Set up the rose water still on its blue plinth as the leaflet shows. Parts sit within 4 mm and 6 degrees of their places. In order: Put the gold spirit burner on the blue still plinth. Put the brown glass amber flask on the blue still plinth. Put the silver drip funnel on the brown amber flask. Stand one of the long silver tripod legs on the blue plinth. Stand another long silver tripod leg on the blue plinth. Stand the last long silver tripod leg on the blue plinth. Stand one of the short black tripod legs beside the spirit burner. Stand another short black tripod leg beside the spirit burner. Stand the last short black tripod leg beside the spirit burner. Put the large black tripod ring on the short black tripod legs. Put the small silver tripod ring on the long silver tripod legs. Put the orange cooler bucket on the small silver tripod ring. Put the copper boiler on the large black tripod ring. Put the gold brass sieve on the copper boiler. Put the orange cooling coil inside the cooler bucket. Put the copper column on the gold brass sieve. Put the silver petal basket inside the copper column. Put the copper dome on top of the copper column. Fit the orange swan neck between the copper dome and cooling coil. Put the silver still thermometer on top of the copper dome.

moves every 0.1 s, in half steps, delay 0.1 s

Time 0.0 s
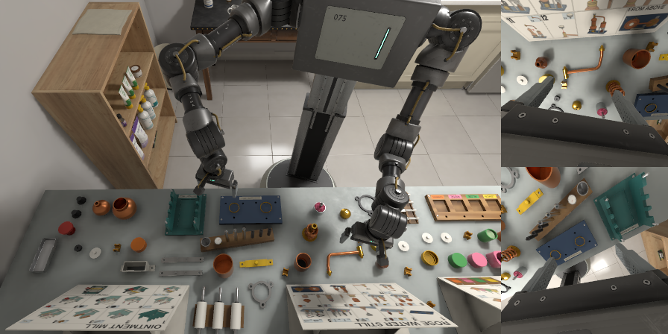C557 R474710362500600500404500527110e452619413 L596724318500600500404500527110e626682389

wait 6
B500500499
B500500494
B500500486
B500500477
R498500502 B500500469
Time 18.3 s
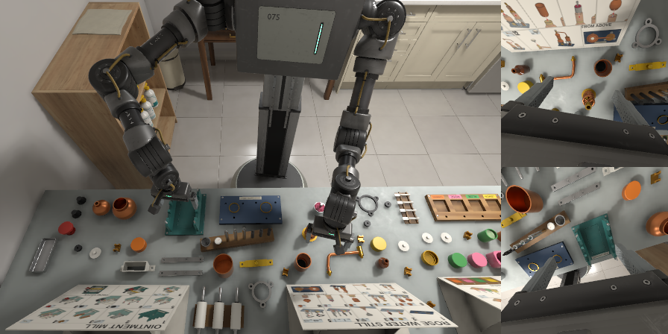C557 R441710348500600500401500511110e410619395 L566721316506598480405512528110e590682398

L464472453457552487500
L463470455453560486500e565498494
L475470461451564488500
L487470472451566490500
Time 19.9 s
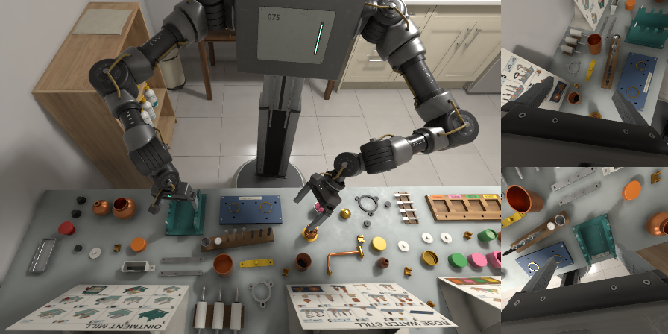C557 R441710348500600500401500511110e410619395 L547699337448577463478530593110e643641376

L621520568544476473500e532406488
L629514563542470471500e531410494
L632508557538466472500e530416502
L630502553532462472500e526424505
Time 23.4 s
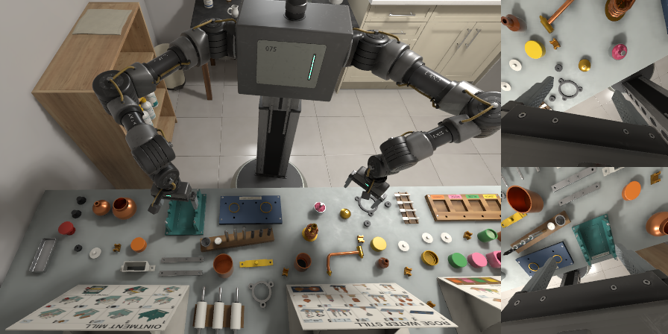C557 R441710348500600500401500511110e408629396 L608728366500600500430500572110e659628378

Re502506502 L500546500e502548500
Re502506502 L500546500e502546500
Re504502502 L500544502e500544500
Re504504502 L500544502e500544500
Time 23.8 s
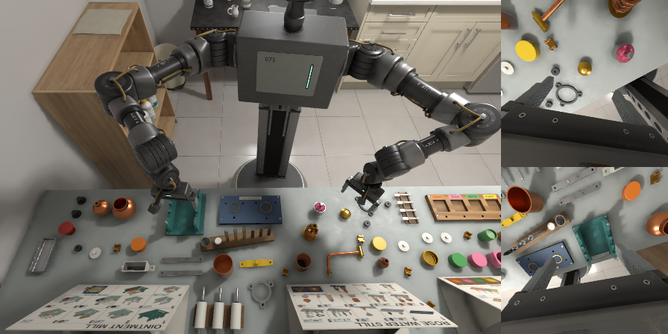C557 R441710348500600500401500511110e408630396 L608736366500600500430500572110e659638378

Re503504504 L500542500e500542500
Re503506504 L500538500e500540500
Re505506505 L500536500e502538500
R500500500e505508505 L500532500e502536502
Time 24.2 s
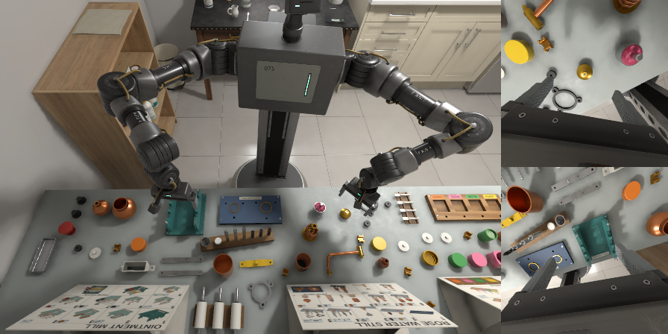C557 R441710348500600500401500511110e408631397 L608746366500600500430500572110e659646378

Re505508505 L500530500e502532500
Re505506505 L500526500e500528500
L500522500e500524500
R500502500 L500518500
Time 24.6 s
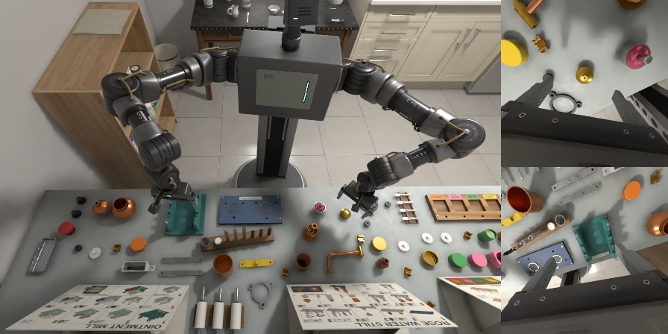C557 R441710348500600500401500511110e409632398 L608752366500600500430500572110e660653378

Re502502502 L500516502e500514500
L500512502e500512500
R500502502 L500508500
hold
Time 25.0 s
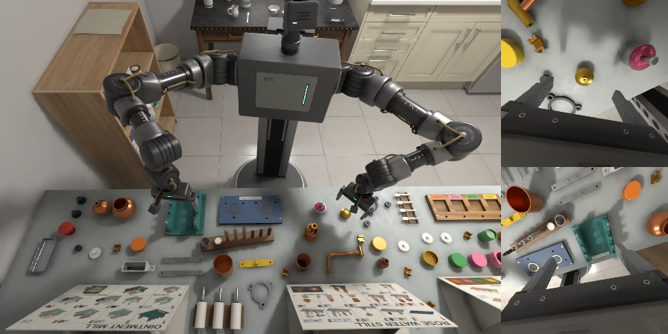C557 R441710348500600500401500511110e410633399 L608755366500600500430500572110e660657378

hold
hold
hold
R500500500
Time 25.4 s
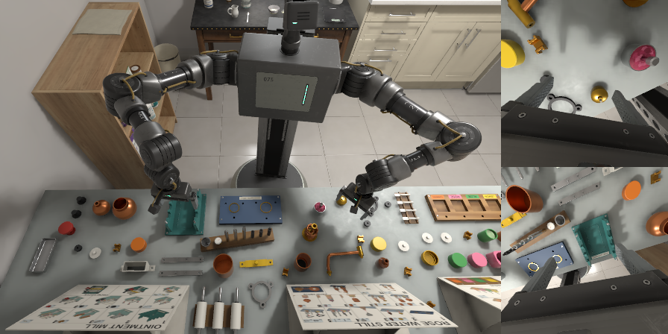C557 R441710348500600500401500511110e410633399 L608755366500600500430500572110e660657378

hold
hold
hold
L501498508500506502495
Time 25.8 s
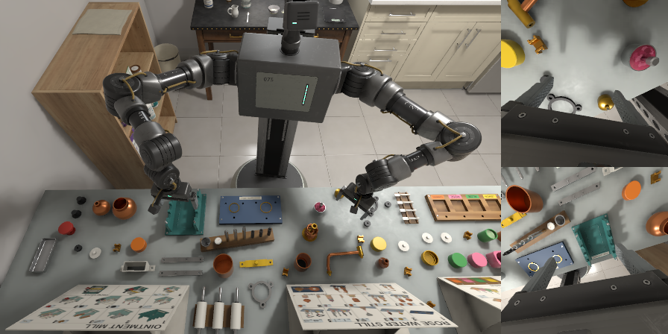C557 R441710348500600500401500511110e410633399 L608755366500600500430500572110e660657378

L502496514498514504487
L503494523497522508500
L505494527497530510491
L504494529497532512500
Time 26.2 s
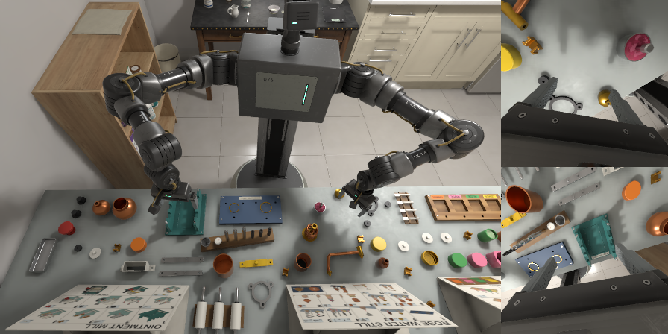C557 R441710348500600500401500511110e410633399 L608754369496600499439499579090e663657380

L504494531497534512490
L504494533495534511500
L505492537495532509491
L505492539497532510500
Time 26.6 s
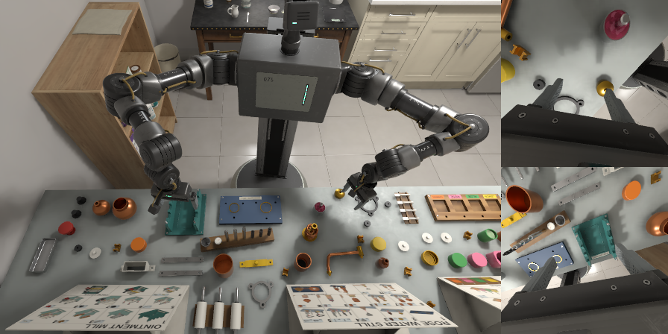C557 R441710348500600500401500511110e410633399 L609753376488599497460498592071e670658388

L505492539497532512491
L505494537497534512500
L504498533497534512496
L501504526497530510500e520504531
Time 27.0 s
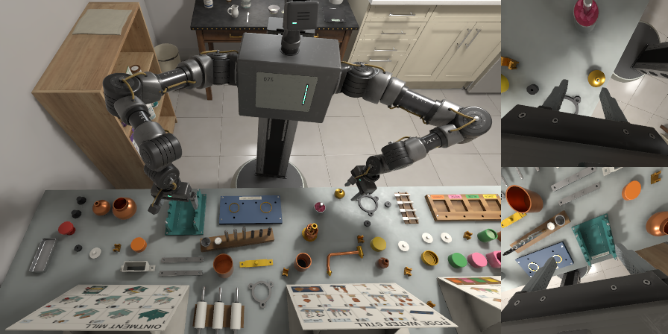C557 R441710348500600500401500511110e410633399 L610751383481598498480498598060e678660397

L498510520497524508500
L497514512497518506500
L497516508500512504500
L498510504500506502500
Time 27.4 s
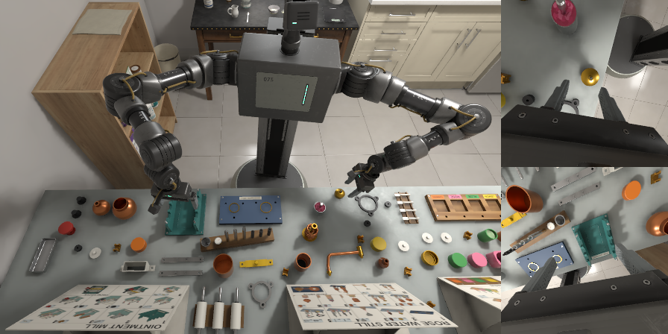C557 R441710348500600500401500511110e410633399 L610753387475597500500500600056e681661402

hold
hold
L500500500
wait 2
L497510510
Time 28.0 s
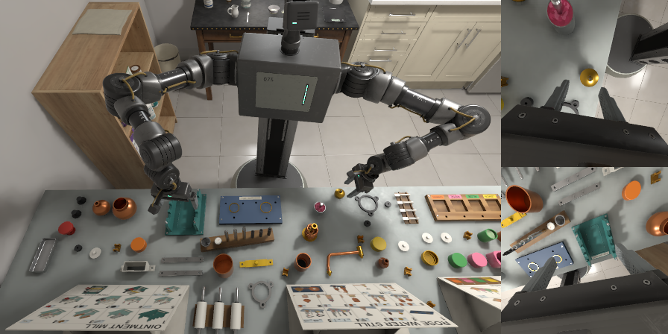C557 R441710348500600500401500511110e410633399 L609754388474597500501500600056e681662402

L494524519
L488542519
L485552508
L486552502
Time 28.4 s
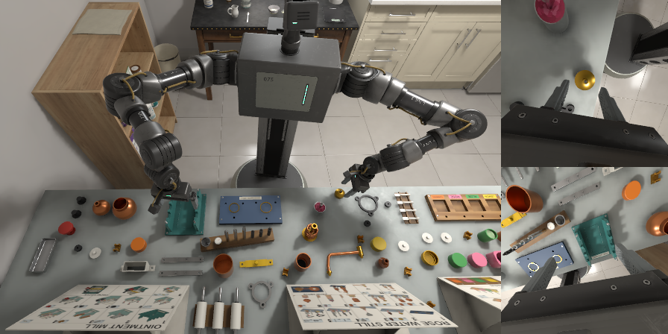C557 R441710348500600500401500511110e410633399 L608761391474597501501500600056e680665401

L490542501
L492528501
L494520499
L498510500
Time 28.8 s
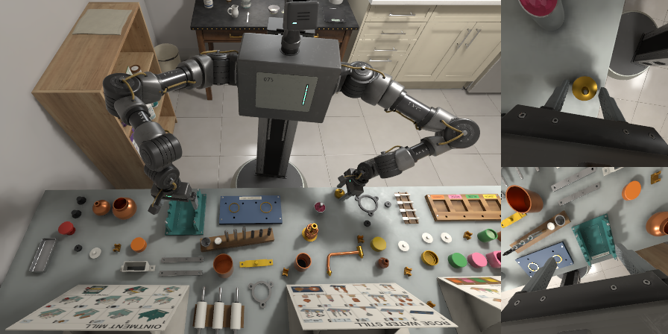C557 R441710348500600500401500511110e410633399 L606769391474597501501500600056e677671398

hold
L500500500
L500500502500500500460
L500500502500500500460
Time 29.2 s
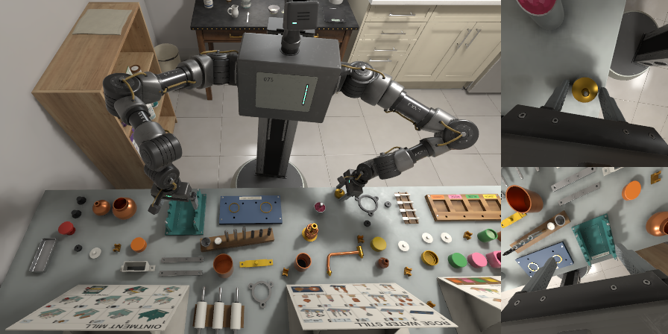C557 R441710348500600500401500511110e410633399 L605770391474597500501500600056e677672397

L500500500500500500460
L500500500500500500490
L500500500500500500490
L500500500500500500490
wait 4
L498476498e504482499
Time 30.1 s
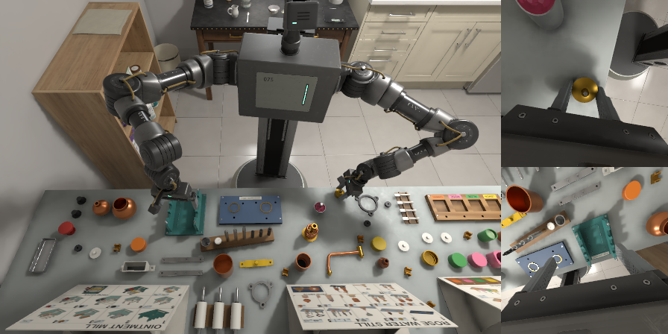C557 R441710348500600500401500511110e410633399 L605770391474597500501500600043e677672397

L495450495e504468497
L480424483e494454481
L464414469500500500500e476448463
L446418451e455444440
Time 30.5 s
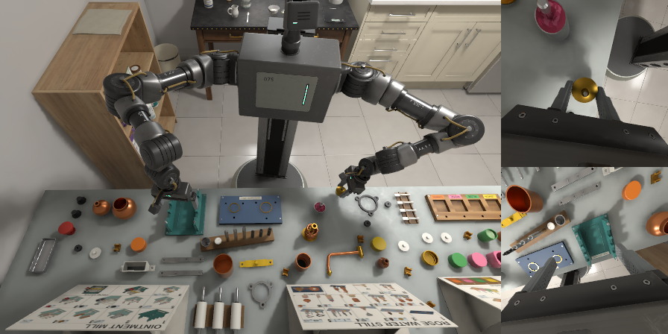C557 R441710348500600500401500511110e410633399 L604761389474597500501500600043e677666396

L435432439e438450430
L426444430e430456429
L422454430500498500500e422462432
L415458435e415462435
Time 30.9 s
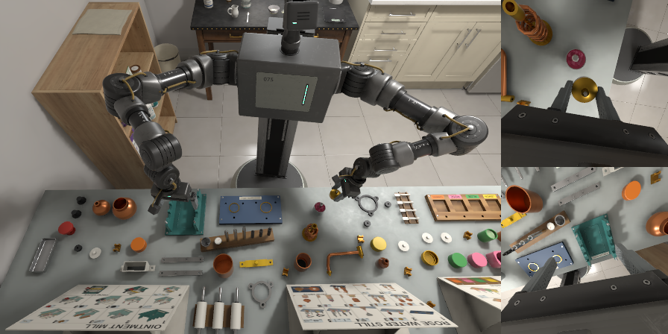C557 R441711348500600500401500511110e410633399 L589745375474597500501500600043e666656383

L410460442
L403460452
L400460465
L396458481
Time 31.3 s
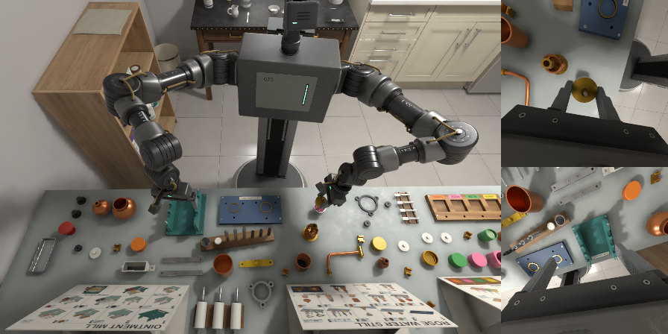C557 R441710348500600500401500511110e410633399 L570736364474597500500500600043e648649370

L396460495500498500500
L394462509e399468469
L395466521e394468477
L394476527e396478481
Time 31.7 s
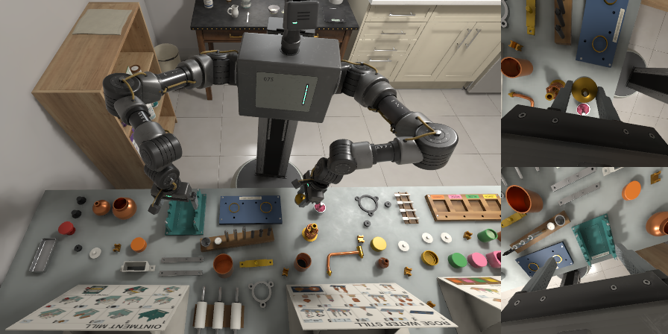C557 R441710348500600500401500511110e410633399 L548728364475597500499500600043e627643362

L395494531500498502500e391492486
L404526528e397522487
L418558526e409548489
L441586519e429570491
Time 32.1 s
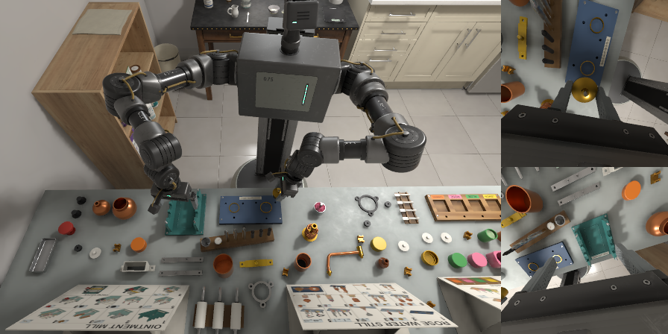C557 R441710348500600500401500511110e410633399 L528730370474597500499500600043e604641359

L462602511
L481604506
L492594503
L500570500
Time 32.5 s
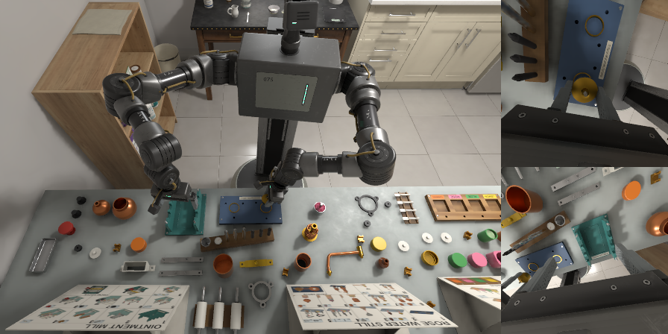C557 R441710348500600500401500511110e410633399 L520750372474597500499500600043e593657357

L502546500
L502522500
hold
hold
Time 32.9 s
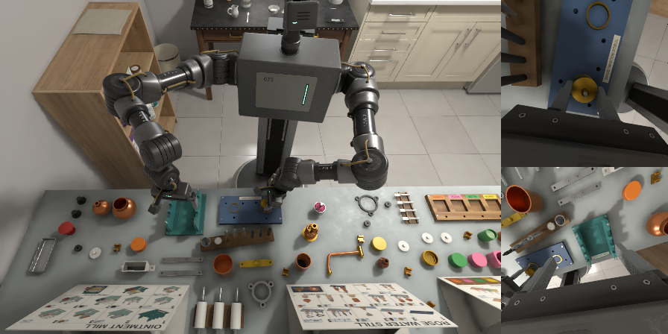C557 R441710348500600500401500511110e410633399 L520759372474596500499500600043e592666358

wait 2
L502510500
L502518500500500498500e492504501
L502524500
L502522500
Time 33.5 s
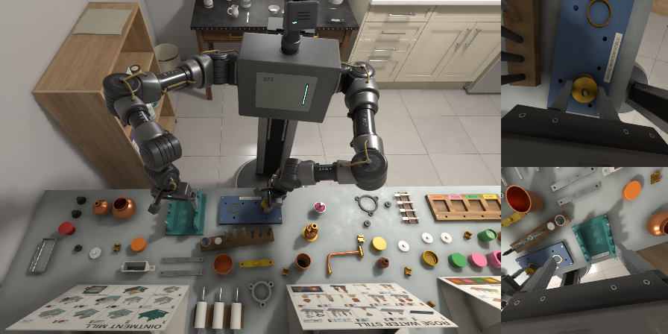C557 R441710348500600500401500511110e410633399 L520761372474597500499500600043e591667358

L504520500
L502516500
hold
hold
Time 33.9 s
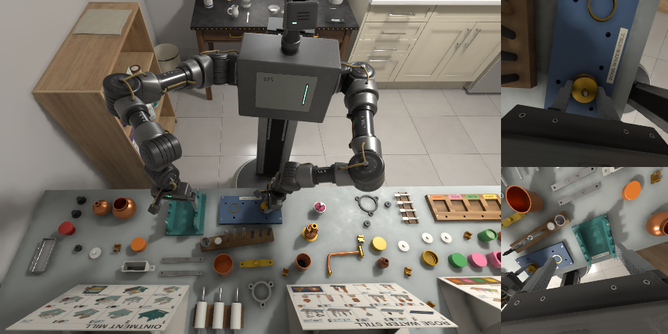C557 R441710348500600500401500511110e410633399 L521765372475597500499500600043e591670358

hold
L500502500500500498510
hold
hold
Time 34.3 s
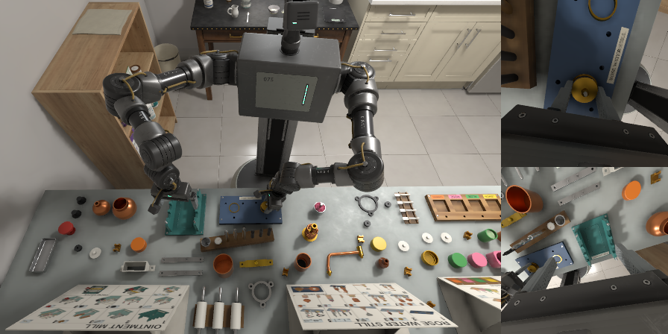C557 R441710348500600500401500511110e410633399 L521765372475597500499500600044e591670358

hold
R502504498500496500496 L500486500
R507510495500488500500e509496493 L500462500
R513518490500480500489e515492490 L504434499500498502500
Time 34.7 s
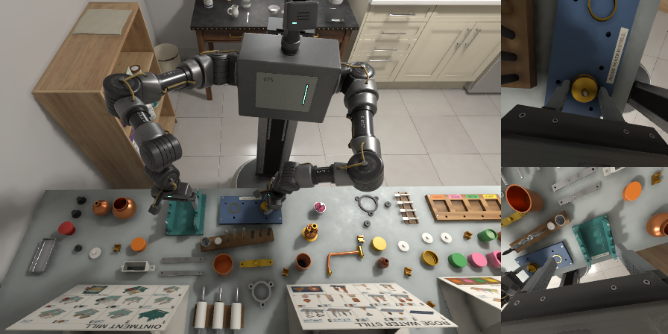C557 R441711348500600500401500510110e410633399 L520765372475597500499500600053e591669358

R518524486500470500500e522490485 L513414496
R520530484500464500493e524490483 L534412484500498504500
R520530482500462500500e526488483 L562424472500496504500
R518528482500464500493e526494483 L588450461499494506500
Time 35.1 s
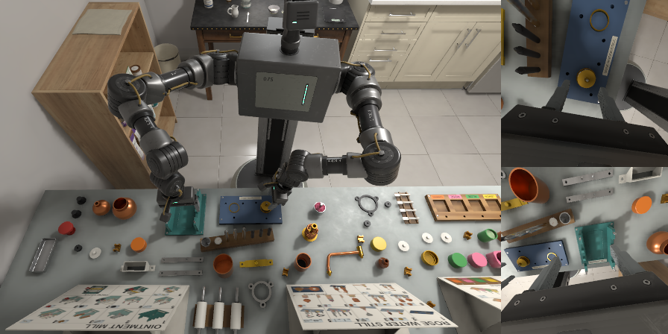C557 R445717345500600500401500487092e414631396 L525747370473596499497500600053e596657357

R518526482498464500500e522502483 L601470454499494508500
R520528482498462500493 L605486453499494508500
R522532483500462500500 L605494453499494506500
R523538481500464500493 L607500453499494506500
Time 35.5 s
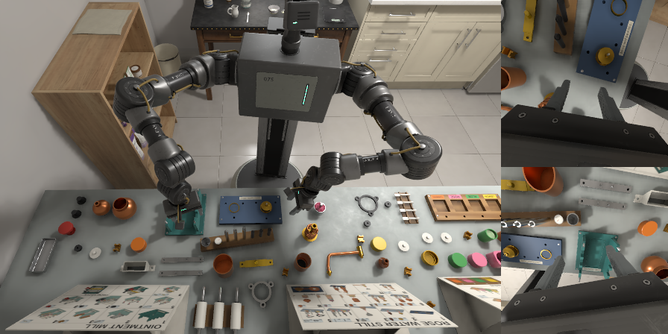C557 R448722341500600500407500464078e419631392 L543741361469595497493501600053e621652360

R525542477500462500500 L607504451499494506500e615506545
R525542477498462500493 L607506451499496506500e601500547
R525538479498462500500 L607504453499496506500
R521536480500464500493 L607502453499494506500
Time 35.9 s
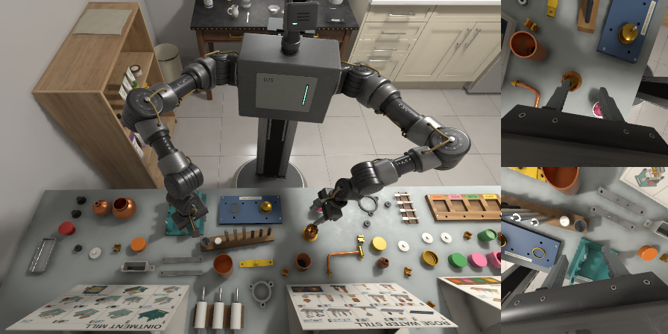C557 R454731336500600500422500438064e425636387 L568741350464593495489501599053e645654368

R518542484500464500500e523536481 L606506455499494506500
R516544486498464500495e516540484 L605504451499494506500
R514550488498462500500 L605504451500494504500
R511556489500464500500 L605502451500494504500
